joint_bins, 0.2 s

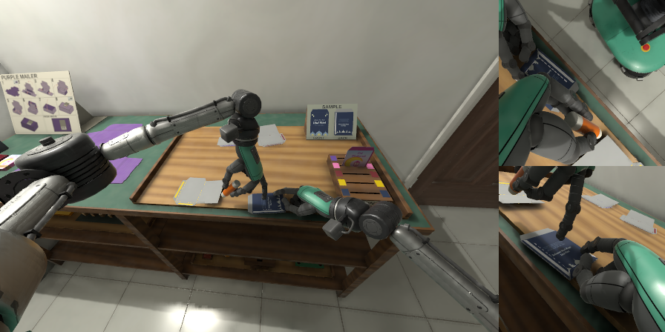R joints 40 35 -48 110 57 -42 10, 491 37 752, -3 48 -88, 73 61 31, 0, tips 33 78 94, 29 111 121, 6 40 64, -9 37 59, -22 38 54. L joints 90 42 -76 95 92 -105 -33, 466 194 840, -23 61 -76, 10 79 61, 12, tips 16 -32 124, 21 -59 127, 4 -58 126, -23 -139 102, -20 -37 55. Torso joints 158. Base. Head 18 29. Camera 190 28 1204, 69 27 -67, 30 -95 -7

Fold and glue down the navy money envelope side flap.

123 132 129 136 124 128 132 0 128 128 128 128 127 128 128 128 128 127 129 127 128 128 128 128 129 129 133 129 127 132 0 128 128 128 128 128 128 128 128 128 128 128 128 128 128 128 128 128 128 128 128 128
